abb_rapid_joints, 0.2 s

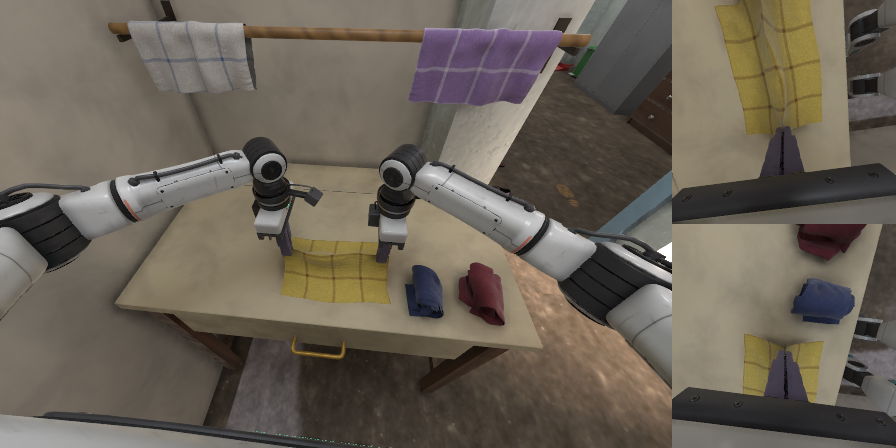R joints 63 16 -70 79 62 -96 -32, 500 -68 849, 0 0 -100, -100 1 0, 2. L joints 69 33 -79 88 72 -89 -37, 498 164 849, 0 0 -100, -100 1 0, 2. Torso joints 391. Base. Head 6 49. Camera 148 8 1358, 66 7 -75, 10 -100 0
T_ROB_R: MoveAbsJ [63.0,16.2,-69.7,79.5,62.2,-96.2,-32.3], vmax, fine, tool0;
T_ROB_R: g_MoveTo 2.0;
T_ROB_L: MoveAbsJ [68.5,33.0,-78.5,88.0,72.1,-88.7,-37.0], vmax, fine, tool0;
T_ROB_L: g_MoveTo 2.4;
Set_torso [391.3];
Set_base [0.0,0.0,0.0];
Set_head [5.7,48.7];

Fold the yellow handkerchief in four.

T_ROB_R: MoveAbsJ [65.2,16.0,-68.2,80.5,64.1,-99.5,-31.7], vmax, fine, tool0;
T_ROB_R: g_MoveTo 0.0;
T_ROB_L: MoveAbsJ [70.7,33.3,-77.1,89.3,74.0,-91.8,-36.5], vmax, fine, tool0;
T_ROB_L: g_MoveTo 5.4;
Set_base [0.1,0.0,0.0];
